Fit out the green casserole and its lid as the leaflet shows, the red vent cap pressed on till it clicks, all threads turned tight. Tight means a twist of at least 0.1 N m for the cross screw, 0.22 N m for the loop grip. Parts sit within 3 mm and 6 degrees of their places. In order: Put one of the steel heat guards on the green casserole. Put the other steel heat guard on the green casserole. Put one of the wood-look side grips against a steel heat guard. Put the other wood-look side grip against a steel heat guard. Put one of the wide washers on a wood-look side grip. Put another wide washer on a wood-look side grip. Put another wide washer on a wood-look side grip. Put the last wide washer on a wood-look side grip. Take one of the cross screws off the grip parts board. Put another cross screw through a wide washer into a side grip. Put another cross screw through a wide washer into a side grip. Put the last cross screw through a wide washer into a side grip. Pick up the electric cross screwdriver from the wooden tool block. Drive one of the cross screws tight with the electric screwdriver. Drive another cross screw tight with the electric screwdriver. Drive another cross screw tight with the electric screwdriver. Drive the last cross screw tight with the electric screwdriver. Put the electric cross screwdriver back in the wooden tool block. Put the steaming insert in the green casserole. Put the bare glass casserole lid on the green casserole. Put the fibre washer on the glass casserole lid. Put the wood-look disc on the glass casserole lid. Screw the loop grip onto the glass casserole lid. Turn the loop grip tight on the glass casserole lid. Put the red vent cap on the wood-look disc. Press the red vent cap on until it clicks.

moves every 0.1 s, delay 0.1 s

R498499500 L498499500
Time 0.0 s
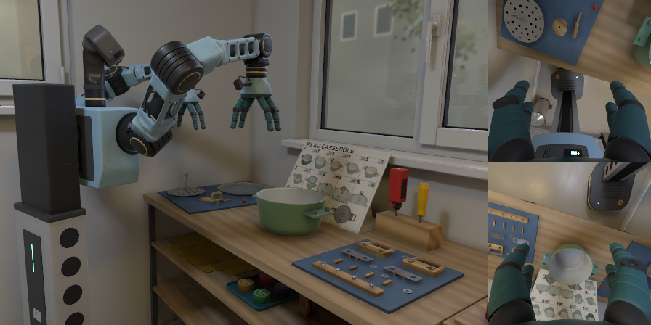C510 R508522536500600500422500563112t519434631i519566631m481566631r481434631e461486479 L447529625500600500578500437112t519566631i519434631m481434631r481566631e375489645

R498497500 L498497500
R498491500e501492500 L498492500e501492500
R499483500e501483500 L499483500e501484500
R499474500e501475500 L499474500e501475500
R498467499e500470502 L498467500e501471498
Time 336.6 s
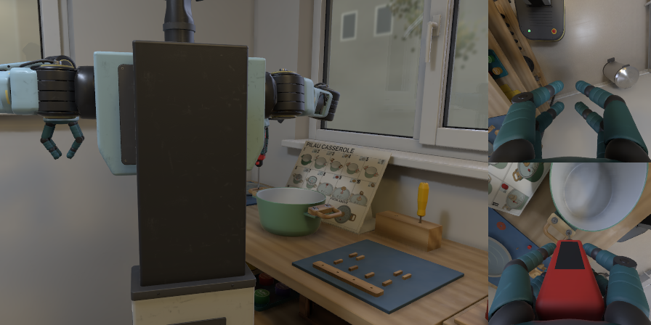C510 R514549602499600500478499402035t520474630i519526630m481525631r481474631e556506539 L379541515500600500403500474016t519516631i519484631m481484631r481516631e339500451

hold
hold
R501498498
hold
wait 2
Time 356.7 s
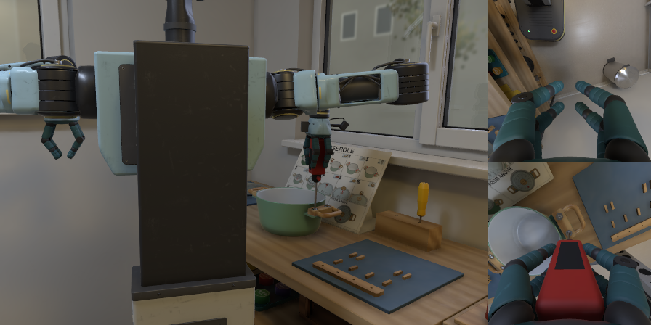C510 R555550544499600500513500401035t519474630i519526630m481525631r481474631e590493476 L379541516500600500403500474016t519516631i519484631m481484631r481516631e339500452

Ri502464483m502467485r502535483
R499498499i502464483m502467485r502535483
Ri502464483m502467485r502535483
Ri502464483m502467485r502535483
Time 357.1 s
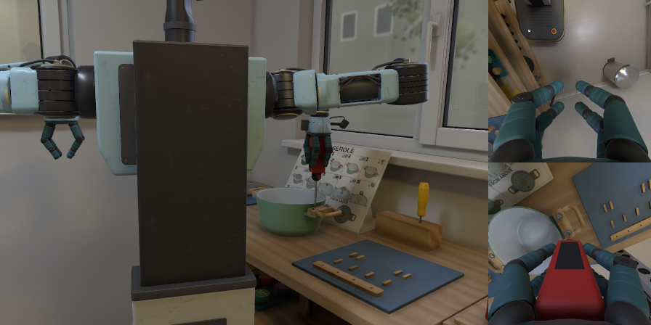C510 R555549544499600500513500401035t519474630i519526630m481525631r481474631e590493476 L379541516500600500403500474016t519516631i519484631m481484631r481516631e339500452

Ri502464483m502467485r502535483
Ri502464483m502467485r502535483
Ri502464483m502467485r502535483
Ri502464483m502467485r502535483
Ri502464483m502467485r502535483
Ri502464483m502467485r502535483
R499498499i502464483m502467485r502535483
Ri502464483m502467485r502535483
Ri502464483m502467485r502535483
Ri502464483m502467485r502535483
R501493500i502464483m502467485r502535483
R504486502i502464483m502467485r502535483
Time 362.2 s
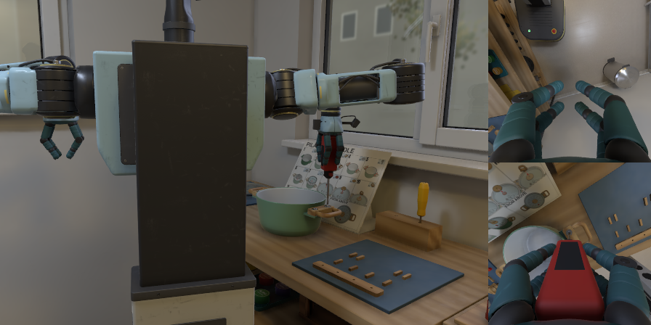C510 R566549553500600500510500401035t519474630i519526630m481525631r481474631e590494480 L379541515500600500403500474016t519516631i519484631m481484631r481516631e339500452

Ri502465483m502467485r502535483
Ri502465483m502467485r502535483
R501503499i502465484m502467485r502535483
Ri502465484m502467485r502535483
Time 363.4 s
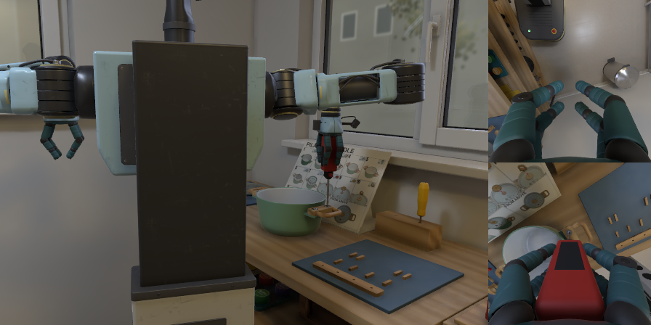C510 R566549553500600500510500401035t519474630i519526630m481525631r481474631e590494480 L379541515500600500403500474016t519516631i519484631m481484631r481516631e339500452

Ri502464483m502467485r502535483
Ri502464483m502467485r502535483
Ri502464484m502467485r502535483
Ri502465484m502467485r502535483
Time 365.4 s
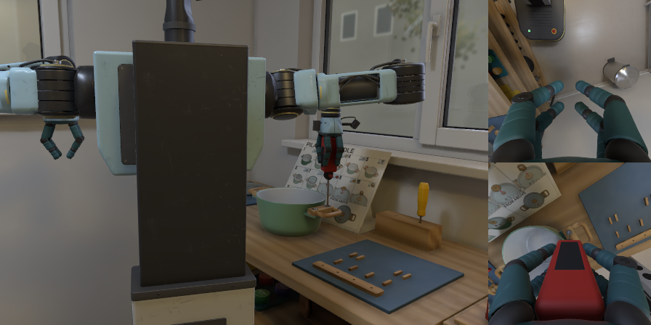C510 R566550553500600500510500401035t519474630i519526630m481525631r481474631e590494480 L379541515500600500403500474016t519516631i519484631m481484631r481516631e339500452

Ri502464484m502467485r502535483
Ri502464484m502467485r502535483
Ri502464484m502467485r502535483
Ri502464484m502467485r502535483
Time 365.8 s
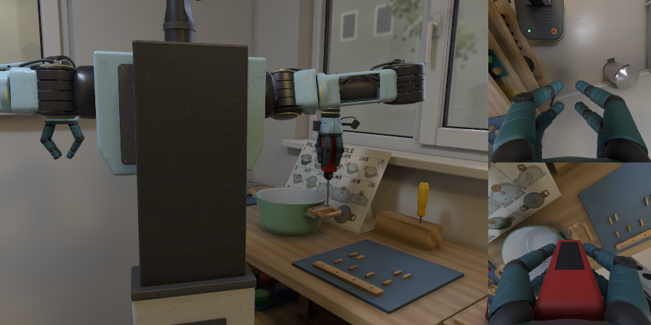C510 R566550553500600500510500401035t519474630i519526630m481525631r481474631e590494480 L379541515500600500403500474016t519516631i519484631m481484631r481516631e339500452

Ri502464484m502467485r502535483
Ri502464484m502467485r502535483
Ri502464483m502467484r502535482
Ri502464483m502467484r502535482
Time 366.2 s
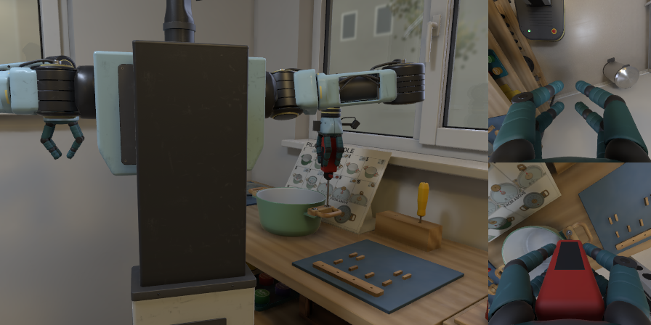C510 R566550553500600500510500401035t519474630i519526630m481525631r481474630e590494480 L379541515500600500403500474016t519516631i519484631m481484631r481516631e339500452

Ri502464484m502467485r502535483
Ri502464484m502467485r502535483
Ri502464484m502467485r502535483
Ri502464484m502467485r502535483
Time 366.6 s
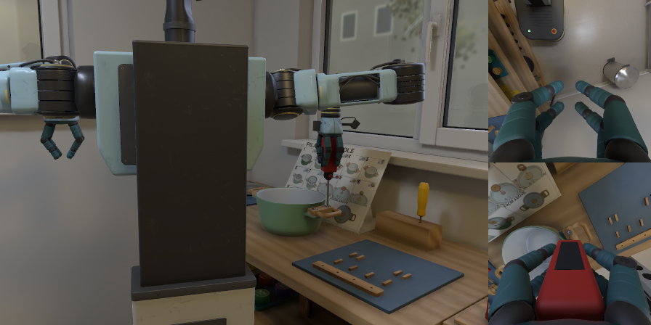C510 R566550553500600500510500401035t519474630i519526630m481525631r481474630e590494480 L379541515500600500403500474016t519516631i519484631m481484631r481516631e339500452

Ri502464484m502467485r502535483
Ri502464484m502467485r502535483
Ri502464484m502467485r502535483
Ri502464484m502467485r502535483
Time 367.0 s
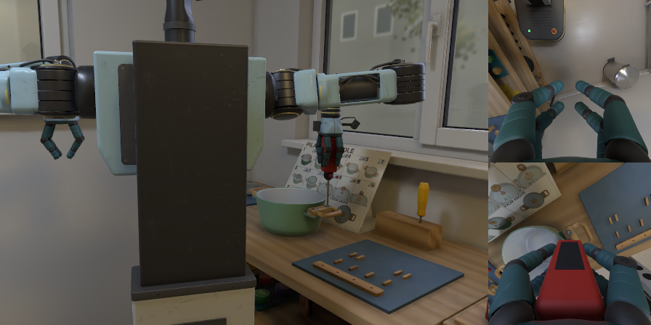C510 R566550553500600500510500401035t519474630i519526630m481525631r481474630e590494480 L379541515500600500403500474016t519516631i519484631m481484631r481516631e339500452

Ri502464484m502467485r502535483
R500500499i502464484m502467485r502535483
Ri502464484m502467485r502535483
Ri502464484m502467485r502535483
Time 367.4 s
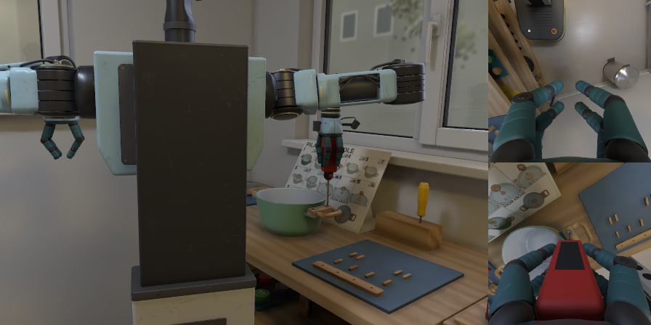C510 R566550553500600500510500401035t519474630i519526630m481525631r481474630e590494480 L379541516500600500403500474016t519516631i519484631m481484631r481516631e339500452

Ri502464484m502467485r502535483
Ri502464484m502467485r502535483
Ri502464484m502467485r502535483
Ri502464484m502467485r502535483
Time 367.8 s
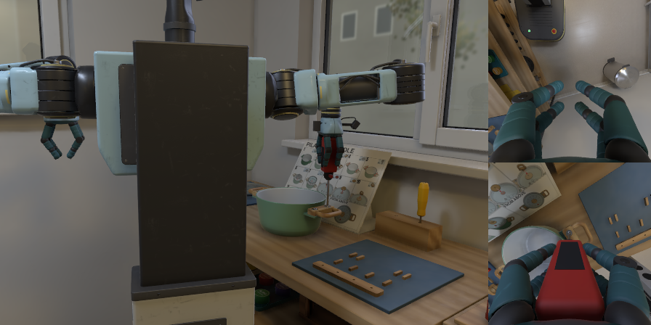C510 R566550553500600500510500401035t519474630i519526630m481525631r481474630e590494480 L379541515500600500403500474016t519516631i519484631m481484631r481516631e339500452

Ri502464484m502467485r502535483
Ri502464484m502467485r502535483
Ri502464484m502467485r502535483
Ri502464484m502467485r502535483
R500501499i502464484m502467485r502535483
Ri502464484m502467485r502535483
Ri502464484m502467485r502535483
Ri502464484m502467485r502535483
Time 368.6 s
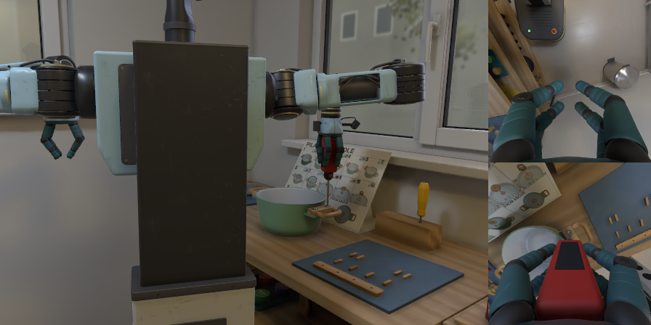C510 R566550553500600500510500401035t519474630i519526630m481525631r481474630e590493480 L379541515500600500403500474016t519516631i519484631m481484631r481516631e339500452

Ri502464484m502467485r502535483
Ri502464484m502467485r502535483
Ri502464484m502467485r502535483
Ri502464484m502467485r502535483
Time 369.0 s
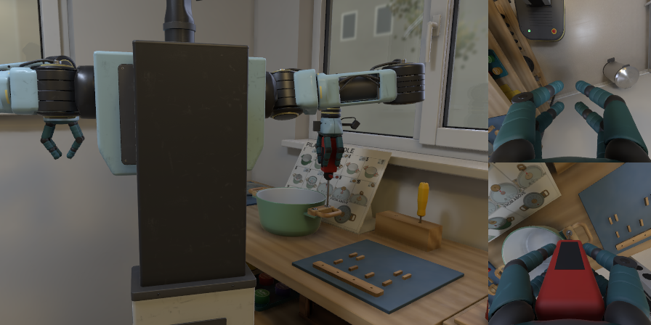C510 R566550553500600500510500401035t519474630i519526630m481525631r481474630e590494480 L379541515500600500403500474016t519516631i519484631m481484631r481516631e339500452

Ri502464484m502467485r502535483
Ri502464484m502467485r502535483
Ri502464484m502467485r502535483
R500500499i502464484m502467485r502535483
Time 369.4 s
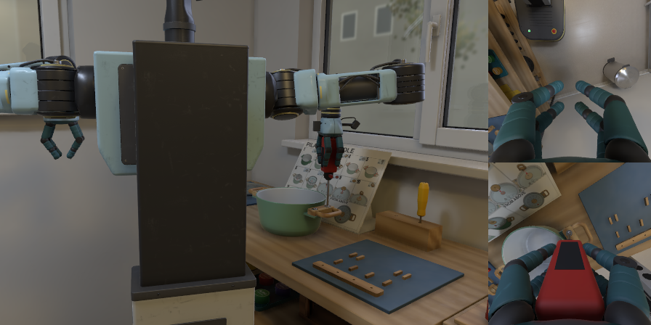C510 R566550553500600500510500401035t519474630i519526630m481525631r481474630e590494480 L379541515500600500403500474016t519516631i519484631m481484631r481516631e339500452

Ri502464484m502467485r502535483
Ri502464484m502467485r502535483
Ri502464484m502467485r502535483
Ri502464484m502467485r502535483
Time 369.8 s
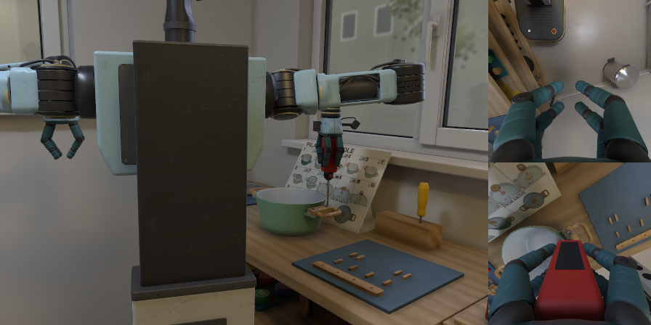C510 R566550553500600500510500401035t519474630i519526630m481525631r481474630e590494480 L379541515500600500403500474016t519516631i519484631m481484631r481516631e339500452

Ri502464484m502467485r502535483
Ri502464484m502467485r502535483
Ri502464484m502467485r502535483
Ri502464484m502467485r502535483
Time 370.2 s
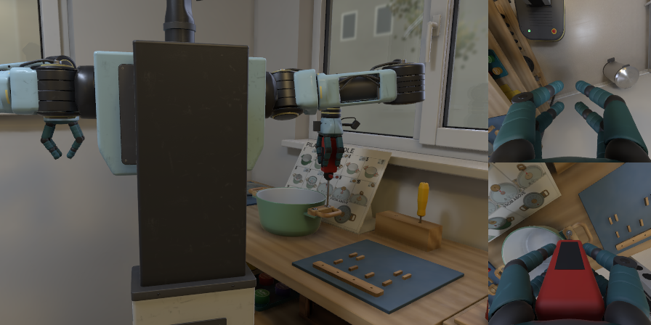C510 R566550553500600500510500401035t519474630i519526630m481525631r481474630e590493480 L379541515500600500403500474016t519516631i519484631m481484631r481516631e339500452

Ri502464483m502467484r502535483
Ri502464483m502467484r502535483
Ri502464484m502467485r502535483
Ri502464484m502467485r502535483
Ri502464484m502467485r502535483
Ri502464483m502467484r502535483
Ri502464483m502467484r502535483
Ri502464484m502467485r502535483
Ri502464484m502467485r502535483
Ri502464484m502467485r502535483
Ri502464483m502467484r502535483
Ri502464483m502467484r502535483
R500501499i502464484m502467485r502535483
Ri502464484m502467485r502535483
R500500499i502464484m502467485r502535483
Ri502464483m502467484r502535483
R500500499i502464483m502467484r502535483
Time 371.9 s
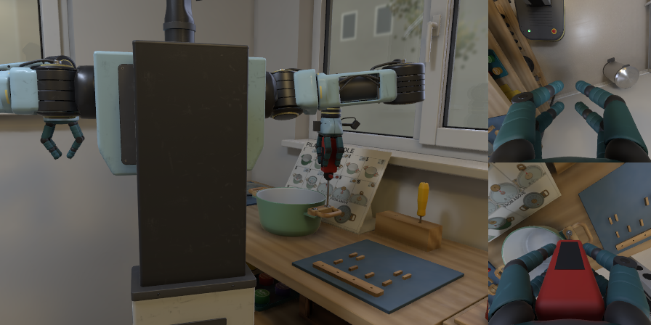C510 R566550553500600500510500401035t519474630i519526630m481525631r481474630e590493480 L379541515500600500403500474016t519516631i519484631m481484631r481516631e339500452

Ri502464484m502467485r502535483
Ri502464484m502467485r502535483
Ri502464484m502467485r502535483
Ri502464483m502467484r502535483
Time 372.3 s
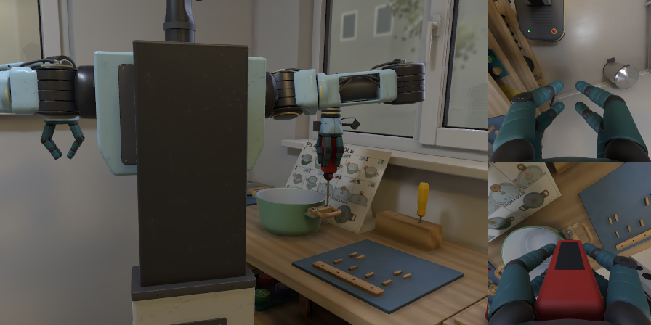C510 R566550553500600500510500401035t519474630i519526630m481525631r481474630e590493480 L379541515500600500403500474016t519516631i519484631m481484631r481516631e339500452

Ri502464483m502467484r502535483
Ri502464484m502467485r502535483
Ri502464484m502467485r502535483
Ri502464484m502467485r502535483
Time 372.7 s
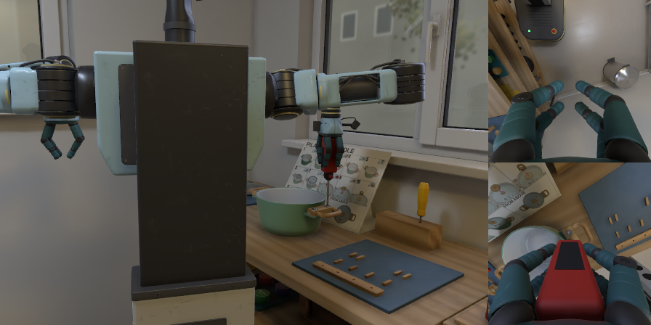C510 R566550553500600500510500401035t519474630i519526630m481525631r481474630e590493480 L379541515500600500403500474016t519516631i519484631m481484631r481516631e339500452

Ri502464483m502467484r502535483
Ri502464483m502467484r502535483
Ri502464484m502467485r502535483
Ri502464484m502467485r502535483
Ri502464484m502467485r502535483
Ri502464483m502467484r502535483
Ri502464483m502467484r502535483
Ri502464484m502467485r502535483
Ri502464484m502467485r502535483
Ri502464484m502467485r502535483
R500501499i502464483m502467484r502535483
Ri502464483m502467484r502535483
R500500499i502464483m502467484r502535483
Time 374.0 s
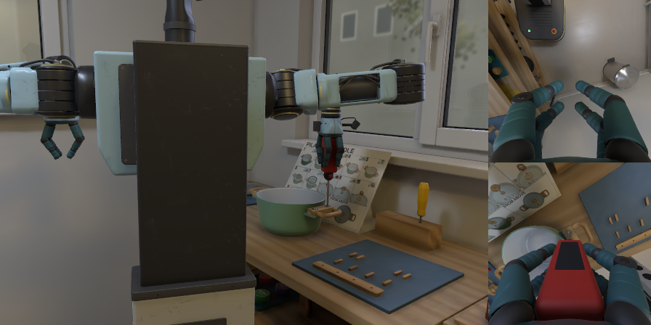C510 R566550553500600500510500401035t519474630i519526630m481525631r481474630e590493480 L379541515500600500403500474016t519516631i519484631m481484631r481516631e339500452

Ri502464484m502467485r502535483
Ri502465484m502467485r502535483
Ri502464484m502467485r502535483
Ri502464483m502466484r502535483
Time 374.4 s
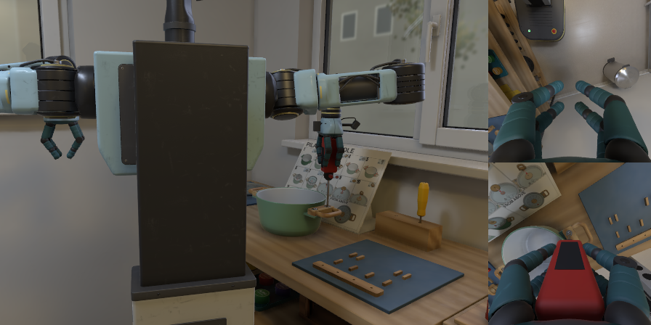C510 R566550553500600500510500401035t519474630i519526630m481525631r481475630e590493480 L379541515500600500403500474016t519516631i519484631m481484631r481516631e339500452

Ri502464483m502466484r502535483
Ri502465484m502466485r502535483
Ri502465484m502467485r502535483
Ri502465484m502467485r502535483
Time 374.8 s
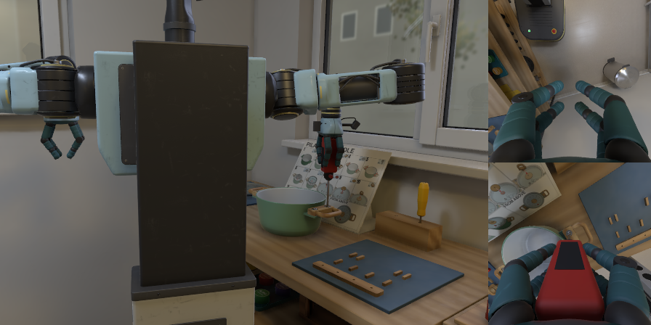C510 R566550553500600500510500401035t519474630i519526630m481525631r481475630e590493480 L379541515500600500403500474016t519516631i519484631m481484631r481516631e339500452

Ri502465483m502466484r502535483
Ri502464483m502466484r502535483
Ri502464484m502466485r502535483
Ri502465484m502467485r502535483
Ri502465484m502467485r502535483
Ri502464483m502466484r502535483
Ri502464483m502466484r502535483
Ri502464483m502466484r502535483
Ri502465484m502467485r502535483
Ri502465484m502467485r502535483
Ri502465484m502466485r502535483
Ri502464483m502466484r502535483
Ri502464483m502466484r502535483
Ri502464483m502466484r502535483
R500501499i502465484m502467485r502535483
Ri502465484m502467485r502535483
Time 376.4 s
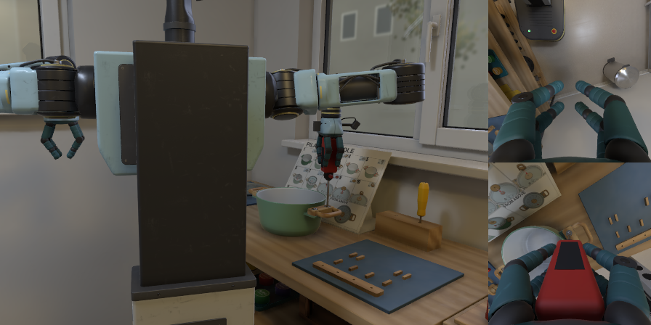C510 R566550553500600500510500401035t519474630i519526630m481525631r481475630e590493480 L379541515500600500403500474016t519516631i519484631m481484631r481516631e339500452

Ri502465483m502466484r502535483
Ri502464483m502466484r502535483
Ri502465483m502466484r502535483
Ri502465484m502466485r502535483
Ri502465484m502466485r502535483
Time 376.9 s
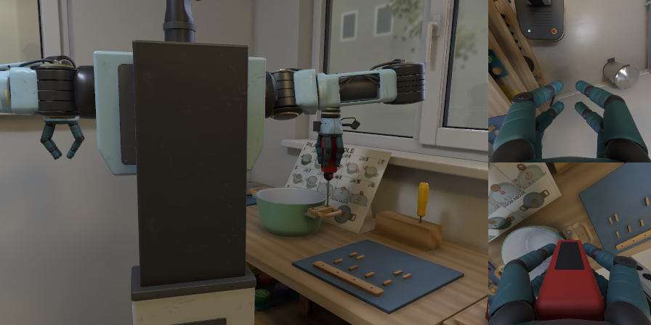C510 R566550553500600500510500401035t519474630i519526630m481525631r481475630e590493480 L379541515500600500403500474016t519516631i519484631m481484631r481516631e339500452

Ri502465484m502466485r502535483
R500500498500501500500i502465484m502466484r502535483
Ri502465484m502466484r502535483
Ri502465484m502466484r502535483
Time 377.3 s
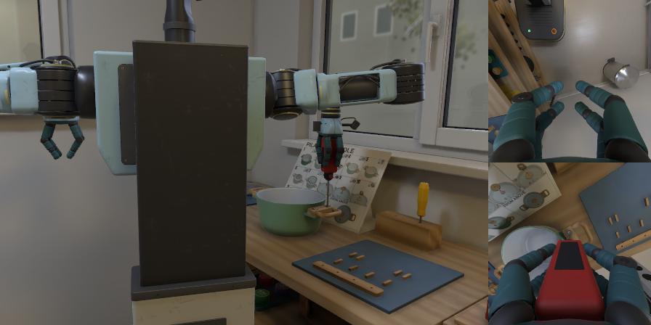C510 R566550553500600500511500401035t519474630i519526630m481525631r481475630e590493480 L379541515500600500403500474016t519516631i519484631m481484631r481516631e339500452

R500501499i502465484m502466484r502535483
Ri502465484m502466484r502535483
R500500499i502465484m502466484r502535483
Ri502465484m502466484r502535483
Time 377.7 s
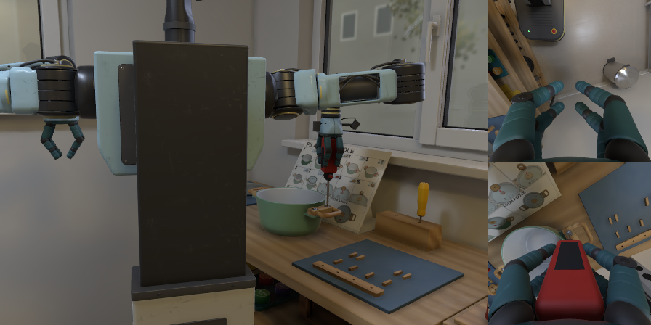C510 R566550553500600500510500401035t519474630i519526630m481525631r481475630e590493480 L379541515500600500403500474016t519516631i519484631m481484631r481516631e339500452

Ri502465484m502466484r502535483
Ri502465484m502466484r502535483
Ri502465484m502466484r502535483
Ri502465484m502466484r502535483
Ri502465484m502466484r502535483
R500499499i502465484m502466484r502535483
R499498498i502465484m502466484r502535483
R499498498500499500500i502465484m502466484r502535483
R499498498500497500500i502465484m502466484r502535483
Ri502465484m502466484r502535483
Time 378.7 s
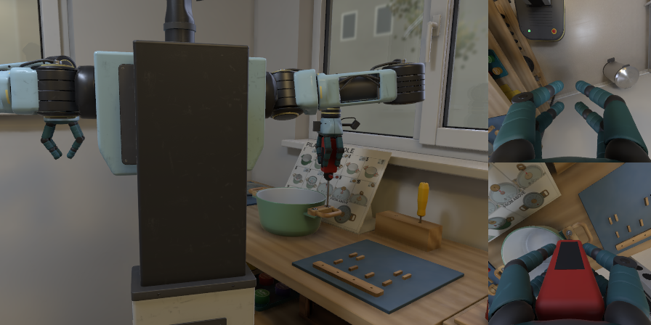C510 R566550553500600500511500401035t519474630i519526630m481525631r481475630e590493480 L379541516500600500403500474016t519516631i519484631m481484631r481516631e339500452

R500497498i502465484m502466484r502535483
R500495499i502465484m502466484r502535483
R500494499i502465484m502466484r502535483
R499494499i502465484m502466484r502535483
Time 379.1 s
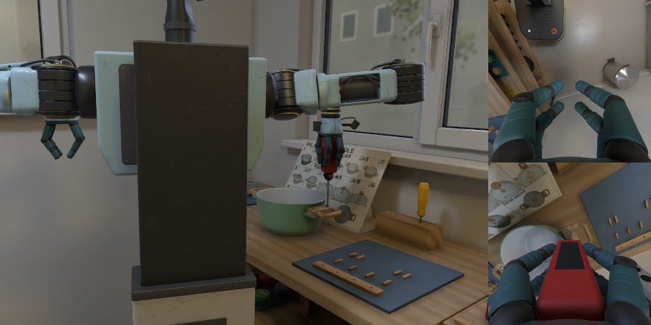C510 R566550553500600500513500401035t519474630i519526630m481525631r481474630e590493480 L379541516500600500403500474016t519516631i519484631m481484631r481516631e339500452

R499495498i502465484m502466484r502535483
Ri502465484m502466484r502535483
Ri502465484m502466484r502535483
Ri502465484m502466484r502535483
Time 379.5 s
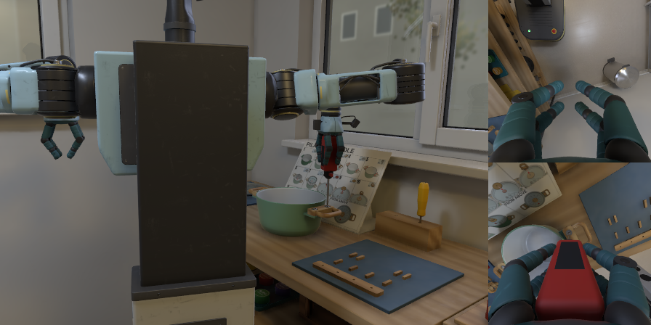C510 R566549553500600500513500401035t519474630i519526630m481525631r481474630e590493480 L379541516500600500403500474016t519516631i519484631m481484631r481516631e339500452

Ri502465484m502466484r502535483
R500494499500501500500i502465484m502466484r502535483
R502483499500504500500i502465484m502466484r502535483
R513476501500511500500i502465484m502466484r502535483
R535480504500523500500i502465484m502466484r502535483
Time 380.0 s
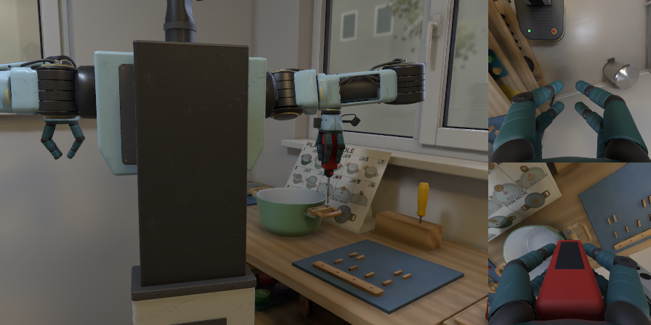C510 R567545553500600500509500400035t519474630i519526630m481525631r481474630e590493480 L379541516500600500403500474016t519516631i519484631m481484631r481516631e339500452

R557491507500533500500i502465484m502466484r502535483
R573504510500541500500i502465484m502466484r502535483
R580512511500544500500i502465484m502466484r502535483e500502504
R583515512500545499500i502465484m502466484r502535483e500506512
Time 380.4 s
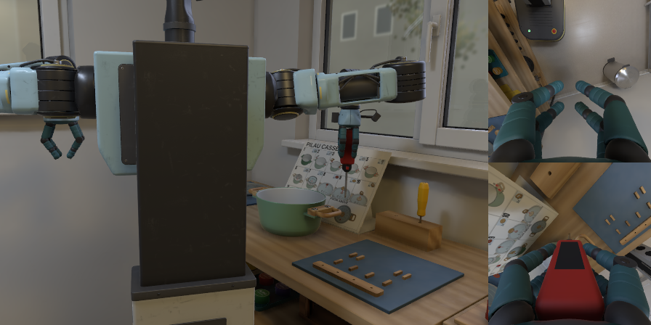C510 R587545556498600499470499405035t519474630i519526630m481525631r481474630e590492480 L379541515500600500403500474016t519516631i519484631m481484631r481516631e339500452

R583516511500545499500i502465484m502466484r502535483
R582516510500544498500i502465484m502466484r502535483
R575516509500541498500i502465484m502466484r502535483
R561515507500535498500i502465484m502466484r502535483
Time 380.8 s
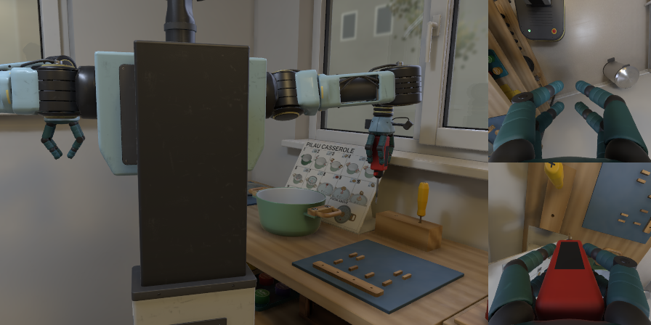C510 R613551559498600499429498430035t519474630i519526630m481525631r481474630e590495487 L379541516500600500403500474016t519516631i519484631m481484631r481516631e339500452

R543512505501526498500i502465484m502466484r502535483
R524507502501516498500i502465484m502466484r502535483
Ri502465484m502466484r502535483
Ri502465484m502466484r502535483
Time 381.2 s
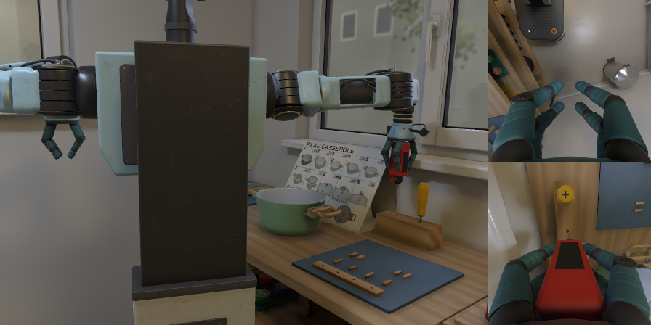C510 R625554561498600500414498448035t519474630i519526630m481525631r481474630e589497493 L379541516500600500403500474016t519516631i519484631m481484631r481516631e339500452

Ri502465484m502466484r502535483
Ri502465484m502466484r502535483
Ri502465484m502466484r502535483
Ri502465484m502466484r502535483
Ri502465484m502466484r502535483
Ri502465484m502466484r502535483
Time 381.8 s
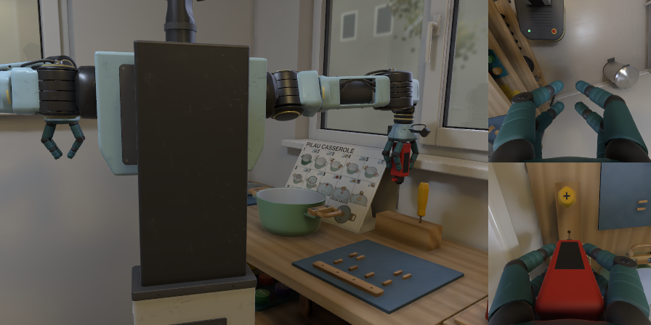C510 R625554561499600500414499449035t519474630i519526630m481525631r481474630e589497493 L379541516500600500403500474016t519516631i519484631m481484631r481516631e339500452

Ri502465484m502466484r502535483
Ri502465484m502466484r502535483
R499499499i502465484m502466484r502535483
R499502498i502465484m502466484r502535483
R499504498i502465484m502466484r502535483
R499505498i502465484m502466484r502535483
R499505498i502465484m502466484r502535483
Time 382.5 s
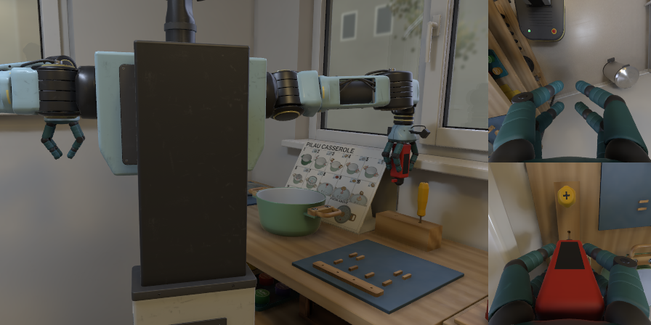C510 R625556561499600500414499449035t519474630i519526630m481525631r481474630e589497493 L379541516500600500403500474016t519516631i519484631m481484631r481516631e339500452

R499505498i502465484m502466484r502535483
R499505498i502465484m502466484r502535483
R499505498i502465484m502466484r502535483
R499505499i502465484m502466484r502535483
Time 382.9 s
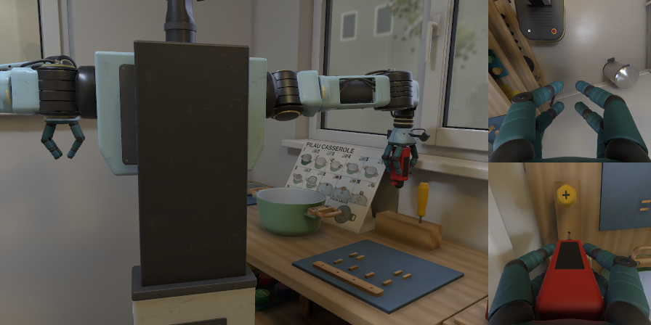C510 R625558561499600500414499449035t519474630i519526630m481525631r481474630e589497493 L379541516500600500403500474016t519516631i519484631m481484631r481516631e339500452

R499505499i502465484m502466484r502535483
R499505499i502465484m502466484r502535483
R499505498i502465484m502466484r502535483
R499504498i502465484m502466484r502535483
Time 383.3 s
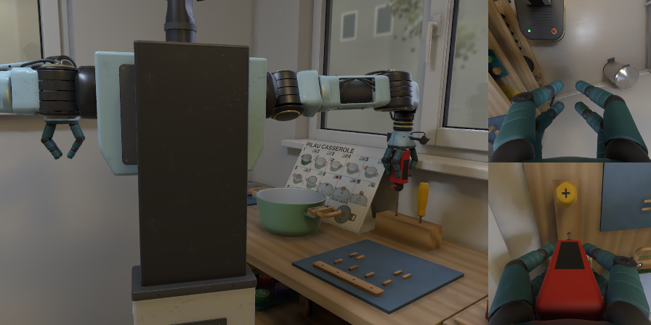C510 R625561561499600500414499449035t519474630i519526630m481525631r481474630e589498493 L379541516500600500403500474016t519516631i519484631m481484631r481516631e339500452

R499503498i502465484m502466484r502535483
Ri502465484m502466484r502535483
Ri502465484m502466484r502535483
Ri502465484m502466484r502535483
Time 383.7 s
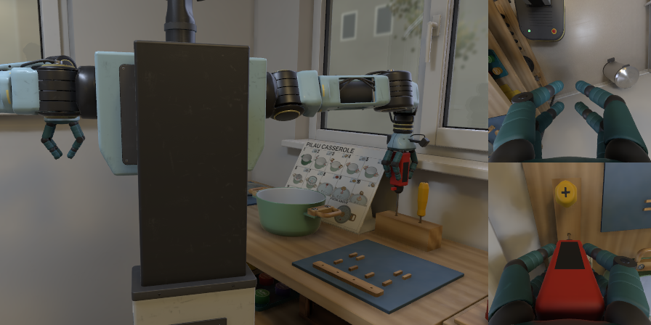C510 R625562561499600500414499449035t519474630i519526630m481525631r481474630e589498493 L379541516500600500403500474016t519516631i519484631m481484631r481516631e339500452

Ri502465484m502466484r502535483
Ri502465484m502466484r502535483
Ri502465484m502466484r502535483
Ri502465484m502466484r502535483
Ri502465484m502466484r502535483
Ri502465484m502466484r502535483
Ri502465484m502466484r502535483
Ri502465484m502466484r502535483
Ri502465484m502466484r502535483
Ri502465484m502466484r502535483
Ri502465484m502466484r502535483
Ri502465484m502466484r502535483
R499500499i502465484m502466484r502535483
R499507498i502465484m502466484r502535483
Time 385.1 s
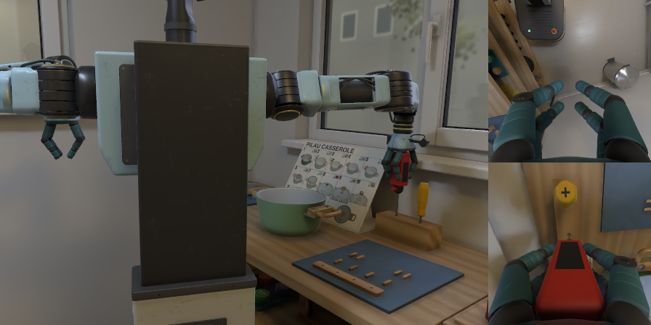C510 R625562561499600500414499449035t519474630i519526630m481525631r481474630e589498493 L379541516500600500403500474016t519516631i519484631m481484631r481516631e339500452

R499516498i502465484m502466484r502535483
R499524498i502465484m502466484r502535483
R499526499i502465484m502466484r502535483
R499524498i502465484m502466484r502535483
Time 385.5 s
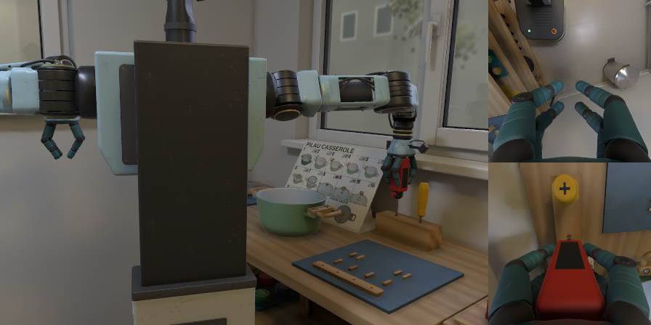C510 R625569561499600500414499449035t519474630i519526630m481525631r481474630e589499495 L379541516500600500403500474016t519516631i519484631m481484631r481516631e339500452

R499519498i502465484m502466484r502535483
R499514498i502465484m502466484r502535483
R499509498i502465484m502466484r502535483
Ri502465484m502466484r502535483
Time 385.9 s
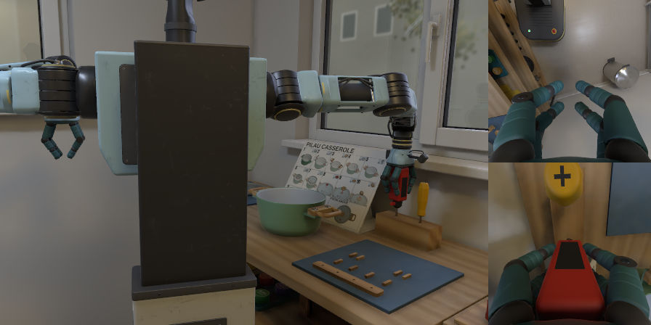C510 R625575561499600500414499449035t519474630i519526630m481525631r481474630e588500496 L379541516500600500403500474016t519516631i519484631m481484631r481516631e339500452

Ri502465484m502466484r502535483
Ri502465484m502466484r502535483
R499499499499500500500i502465484m502466484r502535483
Ri502465484m502466484r502535483
Ri502465484m502466484r502535483
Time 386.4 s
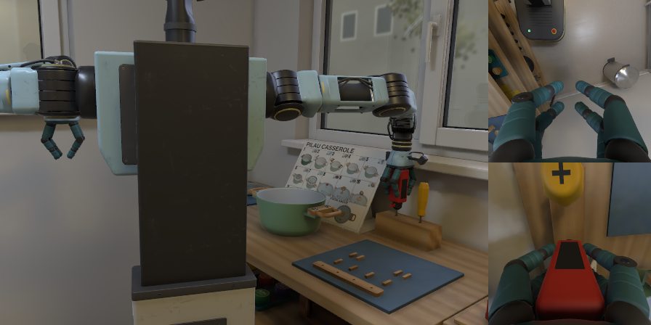C510 R625575561499600500414499449035t519474630i519526630m481525631r481474630e588500496 L379541516500600500403500474016t519516631i519484631m481484631r481516631e339500452

R499500498500500500500t499521493i502468486m502469486r502532485
Rt500510498i501485496m501485496r501515496
Rt500499500i500501500m500501500r500499500
Rt500497500i500503500m500503500r500498500
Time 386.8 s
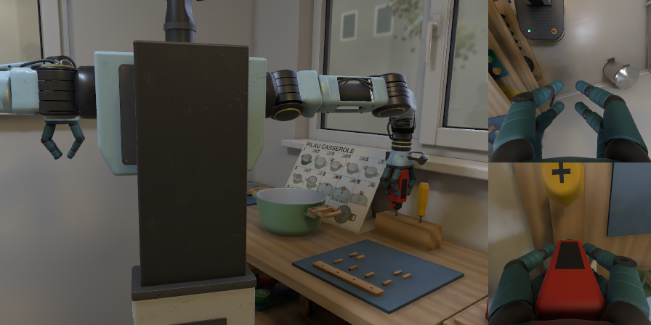C510 R625575561499600500414500449036t519474631i519526630m481525631r481474631e588500496 L379541516500600500403500474016t519516631i519484631m481484631r481516631e339500452

Rt500496500i500505500m500505500r500496500
Rt500487500i500513500m500514500r500487500
Rt500486500i500515500m500516500r500485500
Rt500486500m500516499r500489500
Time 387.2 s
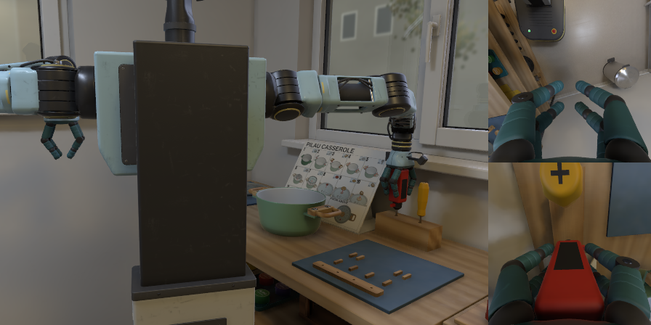C510 R625576561499600500414499449052t519465631i519534631m481533631r481466631e588500496 L379541516500600500403500474016t519516631i519484631m481484631r481516631e339500452

Rt500491500i500505500m500512499r500496500
Rt500496500
Rt500501500i500497500m500499500r500502500
Rt500509500i500489500m500487501r500510500
